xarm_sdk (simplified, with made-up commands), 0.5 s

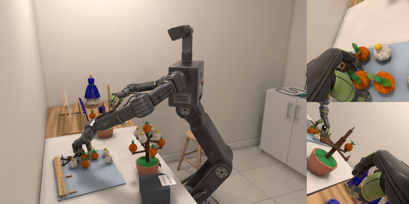R 554 -57 141, 27 56 -78, 18 77 61, 20, tips 15 29 124, 24 64 126, 7 65 125, -10 40 66, -22 39 60. L 474 472 41, 0 -1 -100, -95 30 0, 53, tips 15 -12 125, 24 -79 125, 6 -80 126, -10 -40 66, -21 -39 60. Base. Camera -263 1544 721, 29 -91 -29, -95 -30 -1
right.set_servo_cartesian([554.0, -57.0, 141.5, 142.0, 6.4, 162.2])
right.set_gripper_position(179)
right.move_thumb(14.8, 29.1, 124.3)
right.move_index(23.7, 64.0, 125.8)
right.move_middle(6.7, 64.7, 125.2)
right.move_ring(-9.9, 40.0, 65.7)
right.move_little(-21.6, 39.2, 59.7)
left.set_servo_cartesian([474.0, 472.1, 40.7, -179.9, -0.6, -107.6])
left.set_gripper_position(469)
left.move_thumb(15.3, -11.6, 124.5)
left.move_index(23.7, -79.4, 125.4)
left.move_middle(6.4, -79.6, 125.7)
left.move_ring(-9.6, -40.4, 66.3)
left.move_little(-21.1, -39.1, 59.6)
base.move(0.0, 0.0, 0.0)

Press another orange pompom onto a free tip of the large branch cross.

right.set_servo_cartesian([553.8, -57.1, 141.7, 141.9, 6.4, 162.1])
right.set_gripper_position(177)
right.move_index(23.7, 63.5, 125.4)
right.move_middle(6.8, 64.8, 125.2)
right.move_ring(-9.9, 40.1, 65.2)
right.move_little(-21.3, 39.2, 59.7)
left.set_servo_cartesian([473.2, 471.5, 36.6, -179.9, -0.6, -107.6])
left.set_gripper_position(319)
left.move_thumb(15.4, -19.0, 124.5)
left.move_index(23.7, -69.8, 125.4)
left.move_middle(6.3, -68.0, 125.7)
left.move_ring(-9.6, -40.4, 66.4)
left.move_little(-21.1, -38.9, 59.7)
